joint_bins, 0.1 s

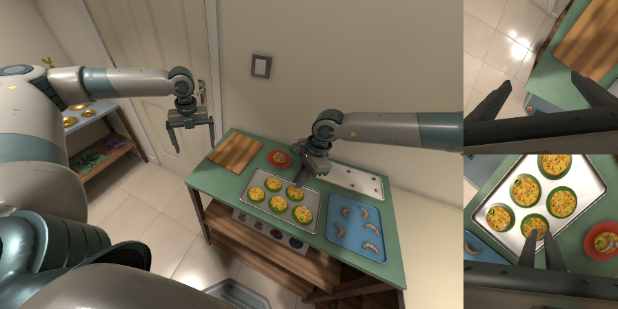R joints 99 21 -110 104 -84 70 135, 561 -44 58, -3 4 -100, 82 57 0, 16. L joints 102 64 -103 117 94 -86 87, 518 368 122, 0 0 -100, 57 -82 0, 128. Torso joints 702. Base. Camera 130 34 578, 64 28 -71, 41 -91 0

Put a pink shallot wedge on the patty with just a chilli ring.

127 127 128 111 131 130 116 33 128 128 128 128 128 128 128 254 128 128 128 128
